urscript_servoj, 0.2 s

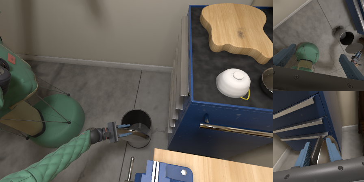R joints 45 106 -94 126 -39 -50 -36, 501 -703 614, 89 -33 -30, -39 -90 -18, 37. L joints 135 14 -103 80 133 -98 63, 704 -92 1214, 0 0 -100, 0 -100 0, 110. Torso joints 413. Camera 428 -991 1466, 26 48 -84, 82 -57 -7
servoj([0.7874, 1.8421, -1.6361, 2.2056, -0.6842, -0.8735, -0.6208]) # right
rq_move(169) # right
servoj([2.3574, 0.2486, -1.7953, 1.3913, 2.3158, -1.7030, 1.1060]) # left
rq_move(0) # left
set_torso([0.413])

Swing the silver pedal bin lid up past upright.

servoj([0.7911, 1.8516, -1.6582, 2.1953, -0.7388, -0.8737, -0.5459]) # right
